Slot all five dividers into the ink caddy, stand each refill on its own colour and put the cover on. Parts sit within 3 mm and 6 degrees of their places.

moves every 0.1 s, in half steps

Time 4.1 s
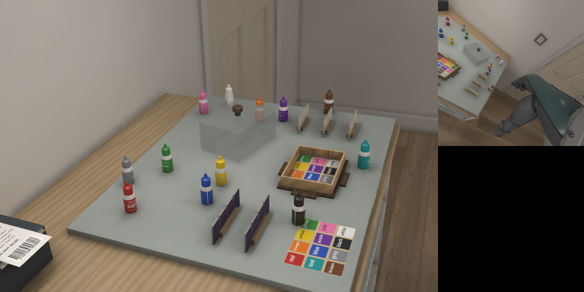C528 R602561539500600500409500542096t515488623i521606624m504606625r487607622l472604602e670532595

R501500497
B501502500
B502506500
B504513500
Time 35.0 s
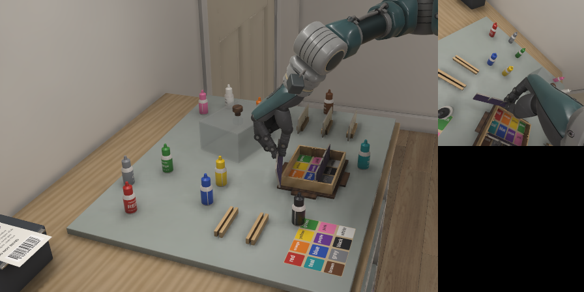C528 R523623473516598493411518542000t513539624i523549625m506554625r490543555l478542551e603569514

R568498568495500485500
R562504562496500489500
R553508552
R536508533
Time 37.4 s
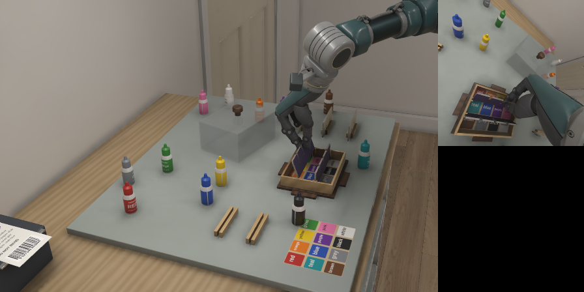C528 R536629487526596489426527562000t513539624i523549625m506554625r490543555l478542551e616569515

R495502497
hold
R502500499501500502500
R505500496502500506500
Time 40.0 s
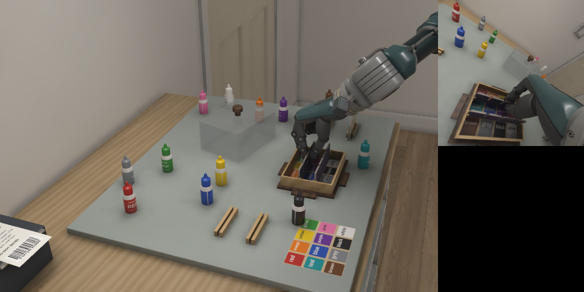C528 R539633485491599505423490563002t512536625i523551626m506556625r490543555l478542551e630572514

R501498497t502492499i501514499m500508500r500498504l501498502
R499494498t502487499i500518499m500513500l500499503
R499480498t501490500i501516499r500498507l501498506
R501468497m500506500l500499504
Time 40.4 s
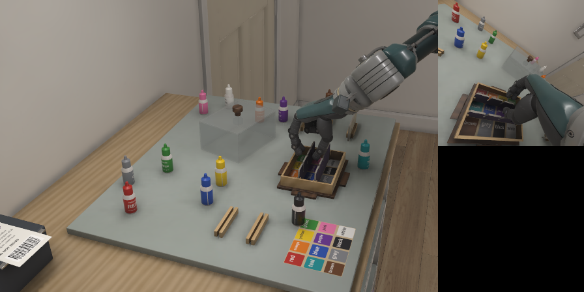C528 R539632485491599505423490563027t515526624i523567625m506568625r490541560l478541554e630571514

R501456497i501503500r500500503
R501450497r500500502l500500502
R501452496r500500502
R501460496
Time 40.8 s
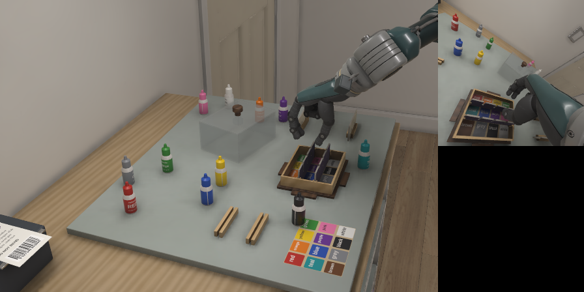C528 R540622485491599505423490563030t514524625i524570625m506570625r490541564l478540558e631569514

R499478498r500500502l501500501
hold
Rl500500501
Rl500499501
hold
R501498497t500496500i499505501m500496498
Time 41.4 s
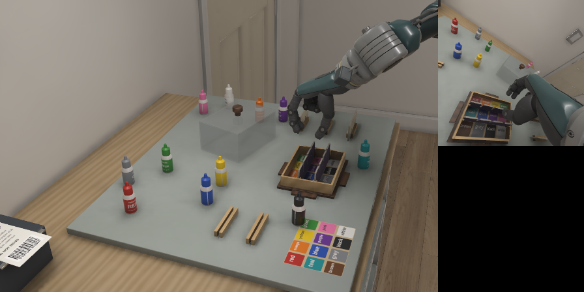C528 R539620485491599505423490563030t514524625i524570625m506570625r490541566l479539559e631568514

Rt500485502i497517503m499484487
Rt500473501i495527501m499474467
Rt501469498i494527498m500480461
Rt501477496i494519495m501491469
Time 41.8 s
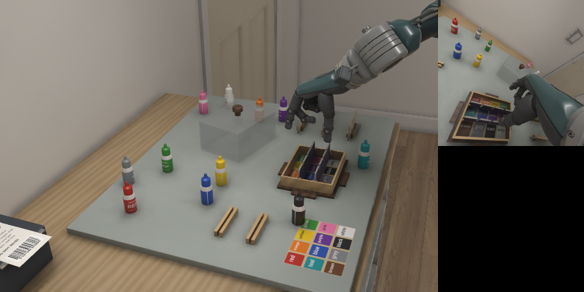C528 R539620485491599505423490563056t515500626i519596627m505545594r490541566l479539560e631568514

Rm501499481
hold
Rm500500495
Rm500500498
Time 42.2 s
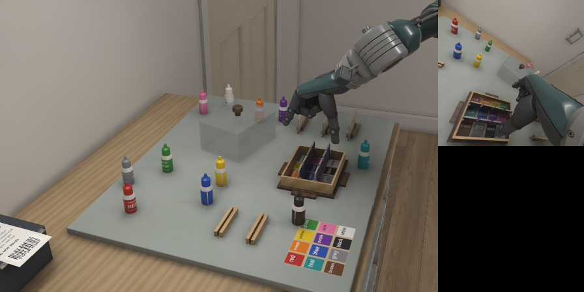C528 R539620485491599505423490563070t515488623i515601625m506544575r490541566l479539560e631568514

Rt500507502i500499500
R504496505t500513502i500494500
R509494514t500517501i500490500
R514494525
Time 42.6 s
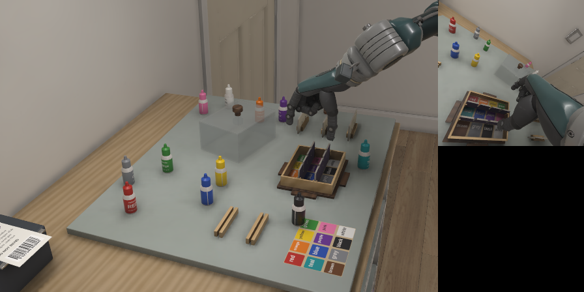C528 R540619487491599505423490563051t515502625i515592626m506544575r490541566l479539560e634568514

R517498534500498500500t500510499i500491499
R519502544500494500500t500511500i500489500
R522506548499490498500t500515500i500488500
R522506548499490496500i500488500
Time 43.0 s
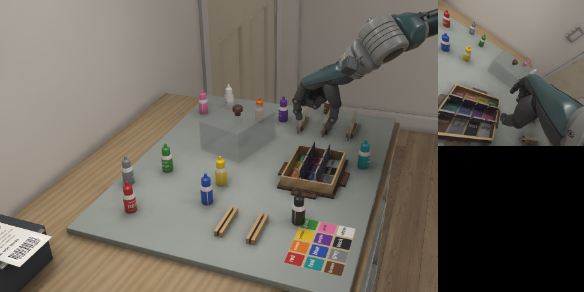C528 R545620497492600504420492559031t515516624i515579626m506544575r490541566l479539560e644567512

R522506548499490496500t500510500i500488500
R520508548499488496500t500498500i500499500
R522508548499488496500t500505499i500493499m500500498r500500499l500500499
R522508548499490496500t500501500i500496500m500500499r500499500l500501500
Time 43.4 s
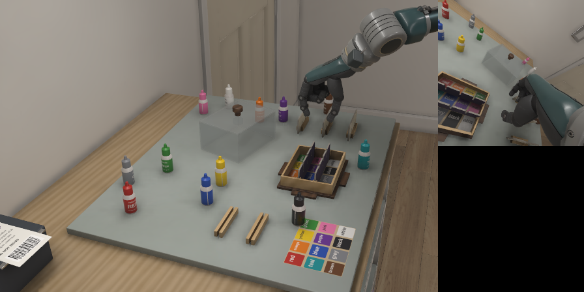C528 R549622508495600502415495552021t515521624i515571625m506544574r490541565l479539559e653566508

R522508548499490496500t500503500
R522510548499490496500t500503500m500500501l500500501
R522510548499490496500t500505500i500495499l501500500
R522510548499490496500t500499500i500499500
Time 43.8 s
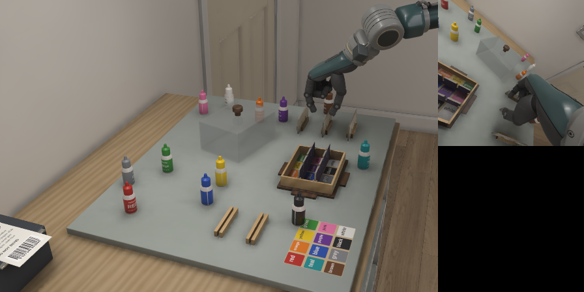C528 R554624518498600500411498546015t515525624i516567625m506544574r490540566l479539560e658565506

R520512548499490498500t500501500i500497499
R521514546501492497500i499502500
R520514542501494497500
R515514533
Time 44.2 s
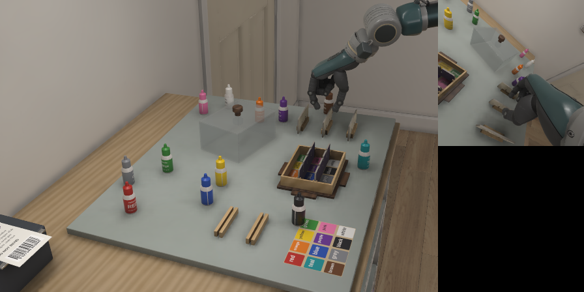C528 R558627528500600500409500541016t515525624i515568625m506544574r490540566l479539559e660564505

R512514523
R508510510
hold
hold
R501498497
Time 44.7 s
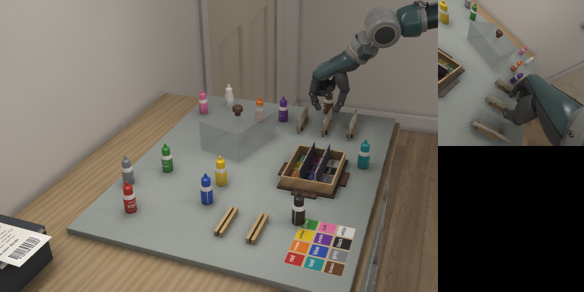C528 R559629531500600500409500540016t515525624i515568625m506544574r490540566l479539559e661564505

hold
R501504497t499503500i500497500
R503518495t499504500i500496500
R504528494t500504500
R503524495t500504500i500496500
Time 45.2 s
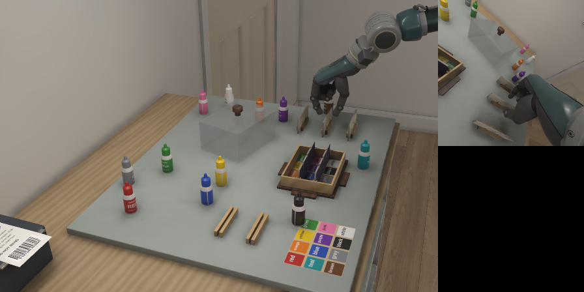C528 R560633531500600500409500541011t515529624i515565625m506544574r490540566l479539559e660564505

R501516496t500503500i500496500
Rt500503500i500496500
Rt500503500i500496500
R501498497t500503500i501496500
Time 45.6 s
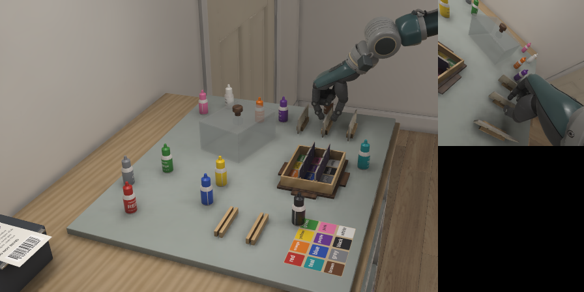C528 R560635530500600500409500541005t515532624i515561625m506544574r490540566l479539559e660564505

Rt500503500i501496500
Rt500503500i501495500
Rt500503500i500496500
Rt500503500i500495500
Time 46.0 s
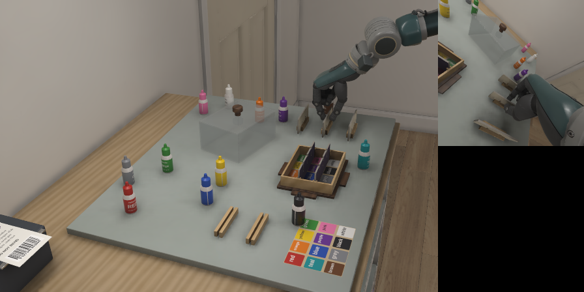C528 R560635530500600500409500541000t515536624i516555626m506544574r490540566l479539559e660564505

R501488497t500504500i500495500
R501464497
R496446489t500501500i501498499
R489446466500496500500t500504498i501494497m500500499r500501499l500500499
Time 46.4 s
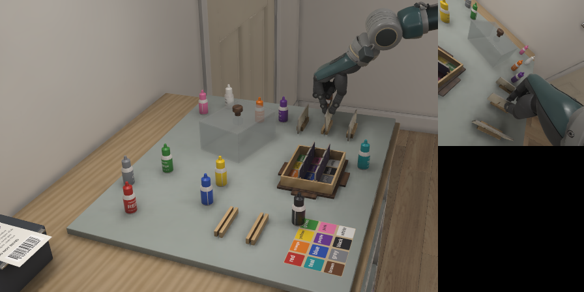C528 R559629530500600500409500541000t515538625i516553626m506544574r490540566l479539559e661564505

R486456452498488501500t501509497i502490496m500500497r500500497l500500497
R488472456498476501500t501511496i502489496
R491484465501466502500m500500497r500500497
R490492470499462503500m500500497r500500497l500500498
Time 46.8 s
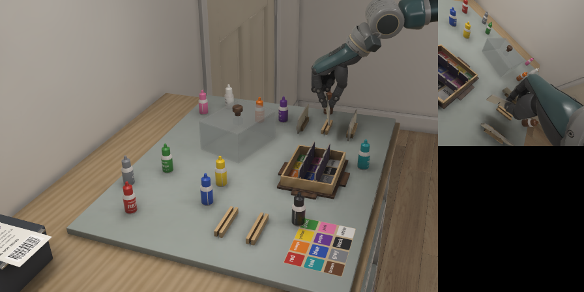C528 R557622521499600500403499526000t515538624i517552625m506544571r491540563l479539557e661563504

R490492470499460503500m500500497l501500498
R490492468499460503500m500500497r500500497l501501498
R491492467499462503500m500500497r500500497l500501498
R491494467499462503500
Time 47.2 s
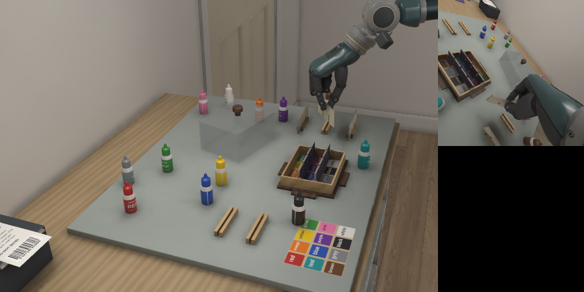C528 R554621515498600498400498497000t515539624i518552625m506544567r491540560l479540554e659564505

R492494469499462503500t502510497m500500497r499501498l500500498
R490494470499460503500
R490494468501460502500m500500497r499501498l500501498
R490494468501462502500
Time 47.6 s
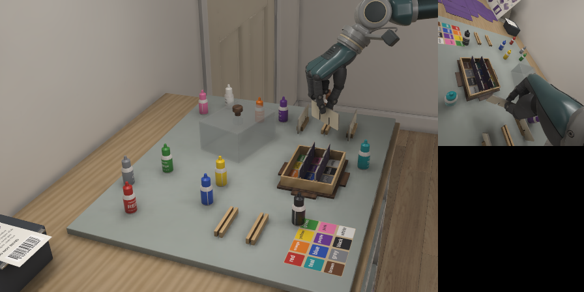C528 R552620509497600497405496469000t515539624i518552625m506544564r490541557l479541552e656565507

R491494467499462503500
R491494467499462503500m500501499r500502499
R491496467499462503500
R491496467498460501500
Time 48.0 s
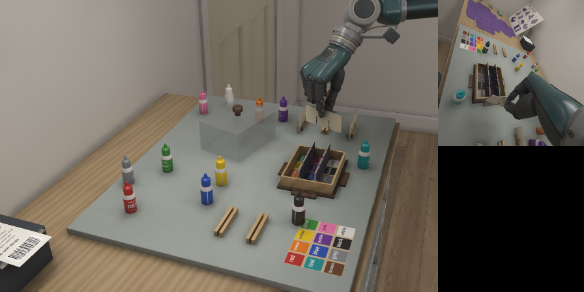C528 R550619502496600495418494444000t515539624i518552625m506545563r490542556l478541551e650566510

R492496469498460501500e464500514
R490498470501462502500
R490498468501462502500
R491500467499462503500
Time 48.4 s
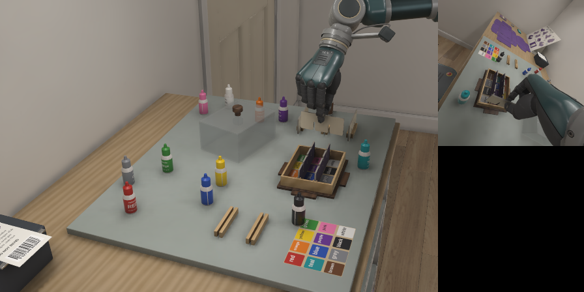C528 R548619496497600494437493422000t515539624i518552625m506545562r490543556l478541551e642567512

R490504463499466503500
R488514456500480500500
R488518456500492500500
R493512473
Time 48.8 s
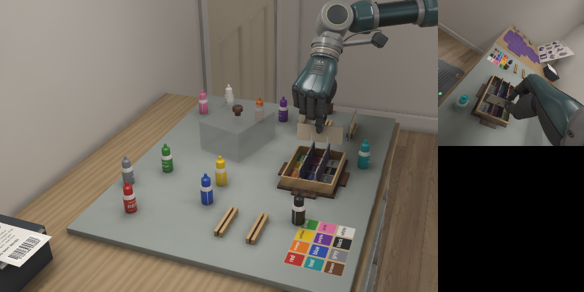C528 R545621488497600493451493413000t515539624i518552625m506545562r490543556l478541551e636568514

Re497488503
hold
R499496498t503510496i501490496
hold
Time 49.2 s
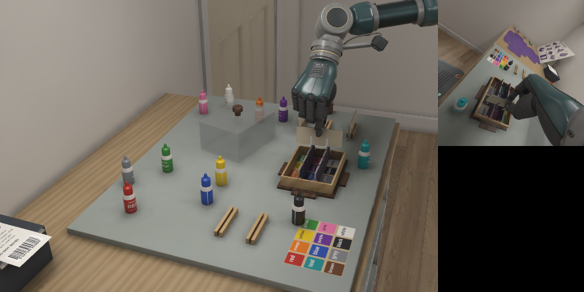C528 R545622487497600493451492413000t516539624i517552625m506545562r490543556l478541551e635567514

R501500496500504500500
R501502496500512500500
R501502496501516502500
R499502496
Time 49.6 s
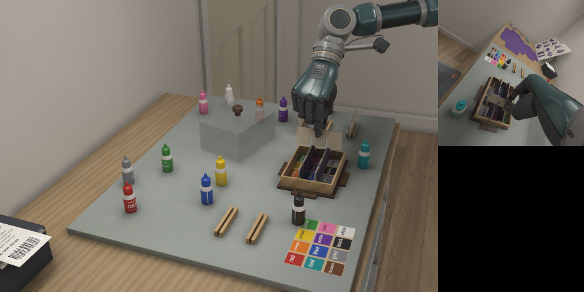C528 R545622487496600493445492417000t516538624i517551625m506545562r490543556l478541551e637567513

R499504498
R499512498
R501518497
R501522497
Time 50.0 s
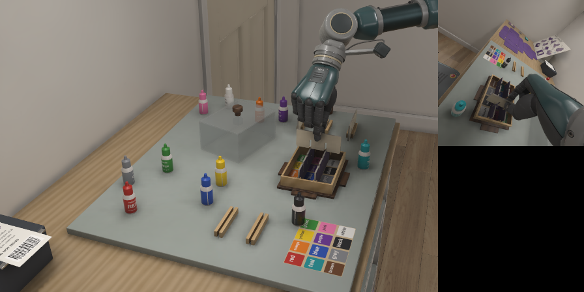C528 R545625487496600493444492417000t516538624i517551625m506545562r490543556l478541551e637567513

R501524497
R501520497
R501516497
R501518497
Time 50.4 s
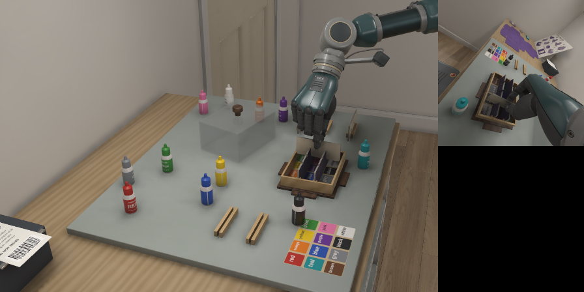C528 R545629487496600493444492417000t516538624i517551625m506545562r490543556l478541551e637568513

R501520497
R501518497
R501514497
R501508497
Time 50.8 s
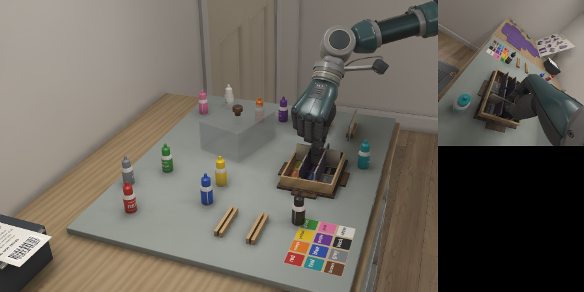C528 R545633487496600493444492417000t516538624i517551625m506545562r490543556l478541551e636569514

hold
hold
R499498498502502499500t502506498i501494498
Rt500501500i500499500
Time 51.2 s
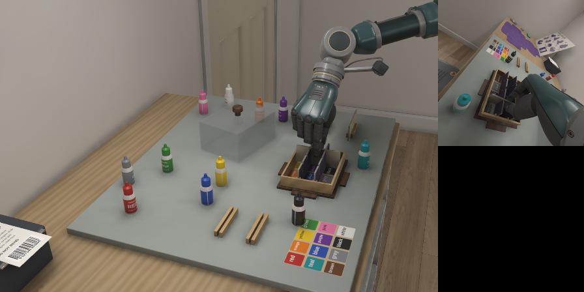C528 R545633487496600494444492418000t516538624i517552625m506545562r490543556l478541551e636569514

R501498497500502500500t500499500i500501500
Rt500498500i500501500
Rt500498500i500502500
Rt500498500i499503500
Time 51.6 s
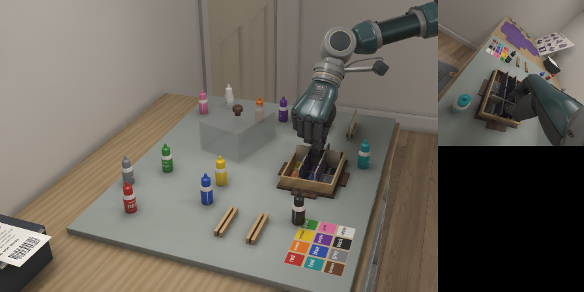C528 R545633487496600493443492418000t516536624i517554626m506545562r490543556l478541551e636569514

Rt500493500i499510499m500499503r500499502l500499501
R501494497t500489500i499514499m500499504r500499504l501497503
R501480497t500491500i499512500m500497506r500497505l500498505
R499468496m500500507r500499506
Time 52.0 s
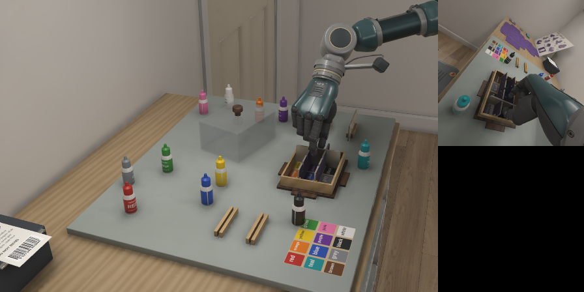C528 R545631487496600493443492418014t516526624i516567625m506543568r490540560l478539555e637569513

R501456496t499499500m500501505l500500502
R504452501m500500503r500501503l501500502
R517462520500506500500m500500502r500500502
R531480538500512500500m500500502r500500502l501500502
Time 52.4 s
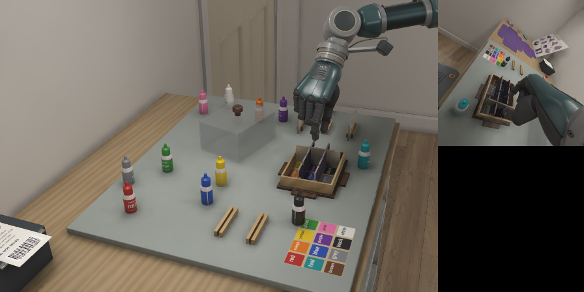C528 R547623490496600493441492420015t515526624i516568625m506543572r490540564l479539557e640567513

R534492539501524497500m500500502r500500502l500500502
R527498531501534497500m500500502
R521502525501538497500
R521502525501538497500
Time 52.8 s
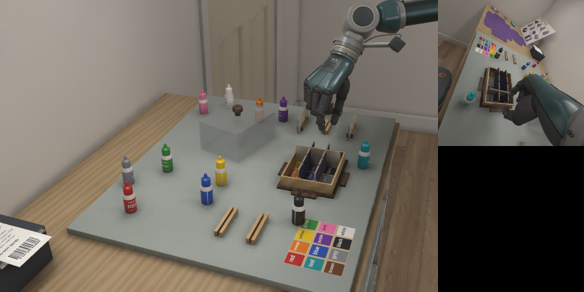C528 R552623497496600495423494436015t515526624i516568625m506543574r490541566l478539559e650565510

R523502524501540497500
R523502526501540497500e544498481
R523502524501540497500e541500483
R521502525501538497500e539498483
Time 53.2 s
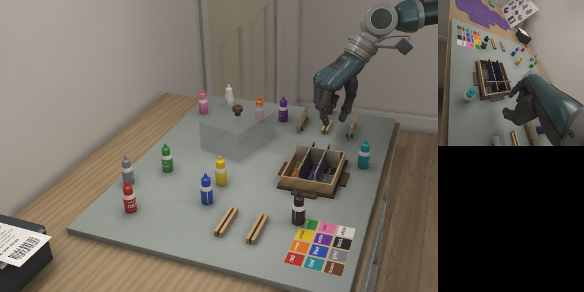C528 R557623503497600497408496461015t515526624i516568625m506543574r490541566l478539559e659564506

R521502525501538497500e536494482
R523504526501540497500e534496483
R523504524501540497500
R521504525501540497500
